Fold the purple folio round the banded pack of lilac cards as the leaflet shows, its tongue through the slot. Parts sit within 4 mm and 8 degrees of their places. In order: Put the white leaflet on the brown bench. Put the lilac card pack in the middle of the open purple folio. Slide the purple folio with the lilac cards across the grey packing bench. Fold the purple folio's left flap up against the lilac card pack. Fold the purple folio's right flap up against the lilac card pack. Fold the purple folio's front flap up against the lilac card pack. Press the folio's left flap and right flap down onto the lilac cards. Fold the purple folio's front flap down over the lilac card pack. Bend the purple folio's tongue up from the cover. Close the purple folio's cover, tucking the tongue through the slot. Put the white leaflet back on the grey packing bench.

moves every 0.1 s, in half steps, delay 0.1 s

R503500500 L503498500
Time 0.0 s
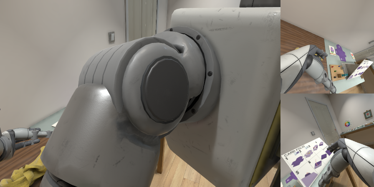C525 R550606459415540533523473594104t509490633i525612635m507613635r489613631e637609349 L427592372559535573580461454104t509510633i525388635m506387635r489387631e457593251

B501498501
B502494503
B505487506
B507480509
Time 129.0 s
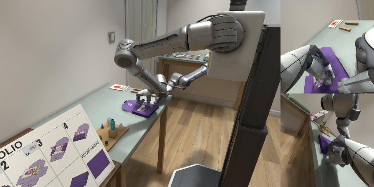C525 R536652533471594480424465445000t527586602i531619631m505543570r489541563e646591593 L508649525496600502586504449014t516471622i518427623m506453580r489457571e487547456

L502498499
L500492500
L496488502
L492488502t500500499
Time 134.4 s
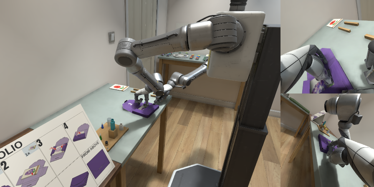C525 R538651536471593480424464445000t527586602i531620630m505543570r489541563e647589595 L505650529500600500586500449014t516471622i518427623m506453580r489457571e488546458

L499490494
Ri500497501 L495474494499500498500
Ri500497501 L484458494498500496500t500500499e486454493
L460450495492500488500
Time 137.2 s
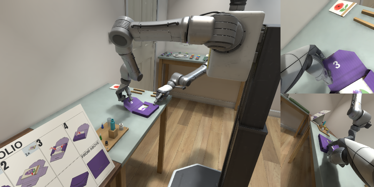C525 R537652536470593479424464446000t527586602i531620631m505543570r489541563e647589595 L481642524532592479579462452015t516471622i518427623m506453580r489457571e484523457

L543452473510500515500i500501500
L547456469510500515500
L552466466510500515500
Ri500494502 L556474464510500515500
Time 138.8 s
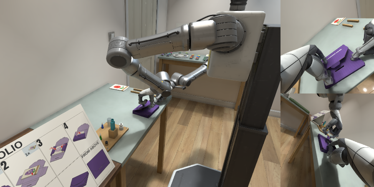C525 R537652536470593479424464446000t527586602i531619631m505543570r489541563e647589595 L512641505500600500585500448014t516471622i518429624m506454580r489457571e481543440

hold
hold
L500506500502498504500i499500499
L499514503503496505500e507530497
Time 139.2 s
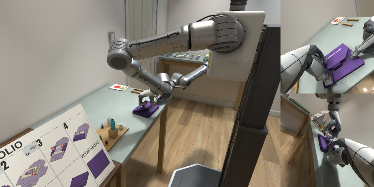C525 R537652536470593479424463446000t527586602i531619631m505543570r489541563e647589595 L512642505500600500585500448014t516471622i518428624m506454580r489457571e482544440

Le506528495
L500504500i499499500
L500498500501500502500i499499501
Ri499494503
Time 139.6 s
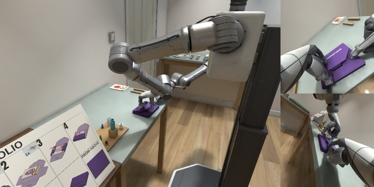C525 R537652536470593479425463446000t527586602i531619631m505543570r489541563e647589595 L512644506498600501586502449014t516471622i518429623m506454580r489457571e482548439

L501500497i499499501
Ri498494503
Ri498495502
Ri498493502
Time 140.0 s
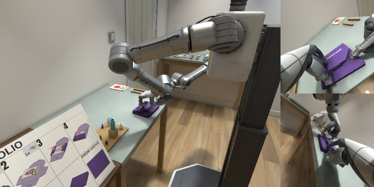C525 R537652536470593479425463446000t527586602i531619631m505543570r489541563e647589595 L512644506497600501586503449014t516471622i518428624m506453580r489457571e483548439

Ri499493502 L499500498
L499502498
Ri499494502
hold
hold
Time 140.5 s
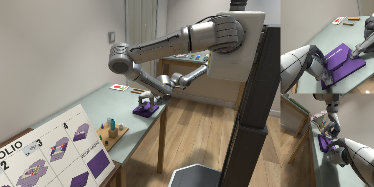C525 R537652536470593479425463446000t527586602i531619631m505543570r489541563e647589595 L512644506497600501586503449014t516471622i518428624m506453580r489457571e483548439

Ri499494501 L501500497503500501500
L501502497504500503500
L501504497503500505500
Ri499493502 L501504497503500507500
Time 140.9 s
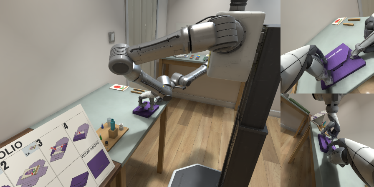C525 R537652536470593479425463446000t527586602i531619630m505543570r489541563e647589595 L512645506496600502586505449014t516471622i518428624m506453580r489457571e483549439

Ri499494502 L503506496503500507500
Ri499494503 L503506496506500508500e508528489
hold
Ri499492503 L501502497
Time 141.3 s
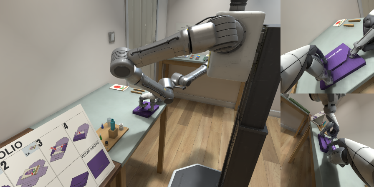C525 R537652536470593479424464446000t527586602i531619631m505543570r489541563e647589595 L512646506490599505586511449015t516471622i517427624m506453580r489457571e484553439

Ri499493503
hold
hold
L502500495495500494500
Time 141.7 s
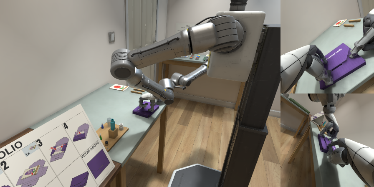C525 R537652536470593479425463446000t527586602i531619631m505543570r489541563e647589595 L512646506490599506586511449015t516471622i517427624m506453580r489457571e484554438

Ri500494502 L504500494490500485500
L502500495488500479500i500501499
L501500497488500479500
Ri499494501 L501502497489500481500
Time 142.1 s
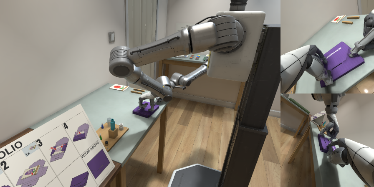C525 R537652536470593479425463446000t527586602i531619631m505543570r489541563e647589595 L513646505500600499586499449015t516471622i518427623m506453580r489457571e483551437

L501502497491500486500e493476503
L501502497496500491500i499501501
hold
Ri499493502
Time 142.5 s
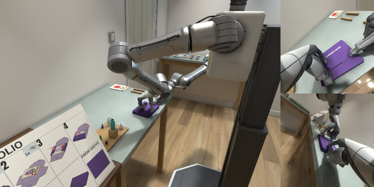C525 R537652536470593479424463446000t527586602i531619630m505543570r489541563e647589595 L513646505509599494586489450014t516471622i518428622m506453580r489457571e482547437

Ri499492503 Li499501501
Li499501501
R502498499i499493503 Li499500501
R502494499 Li499500502
R500492500
R499490498i499495502
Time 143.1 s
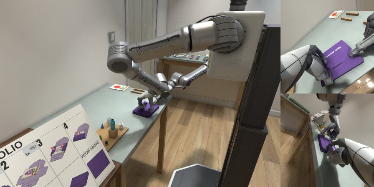C525 R537652536470593479424464446000t527586602i531617631m505543570r489541563e647589595 L513646505509599495586489450014t516471622i518428623m506454580r489457571e482547437

R501486497 L503500496
R504484494 L503496496
R518482473503506496500i501503499 L503488496
R535482448506514490500i501506498 L499484498497500499500
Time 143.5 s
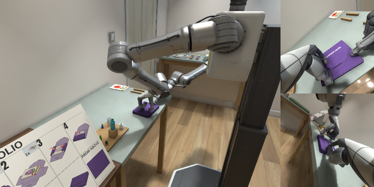C525 R538649536471594480424465445000t527586602i530612633m505543570r489541563e647589595 L513646505509599494586489450014t516471622i517428625m506454580r489457571e482546437

R537492425507520488500 L489482510493500490500i500500499
R526504416507520488500 L475484523487500477500
R508514425506518488500 L461482539484500470500e493434532
R496516446506516490500 L451484550481500469500
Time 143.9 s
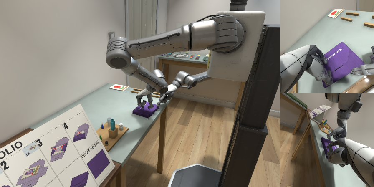C525 R544648523476596487416473453000t527586602i531618632m505543570r489541563e656601577 L511643507516598489585480450014t516471622i517427624m506454580r489457571e480541438

R495512471504512494500 L452494558481500469500
L461506558483500468500
L474522548484500470500
L485532534484500472500
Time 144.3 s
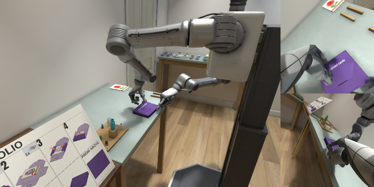C525 R543651516480598491411478460000t527586602i531618631m505543570r489541563e656608565 L503641516535591478578459454015t516471622i517427624m506453580r489457571e481530449

R501498497 L498532514490500483500e518522542
L504528500
L506516495
hold
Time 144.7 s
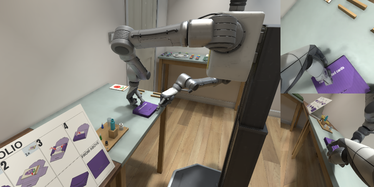C525 R543651516480598491411478460000t527586602i531618631m505543570r489541563e656608565 L501648522550581470570442458015t516471622i517427624m506453580r489457571e485534457

hold
hold
R497504499 L501490497
R492508497 L499476498
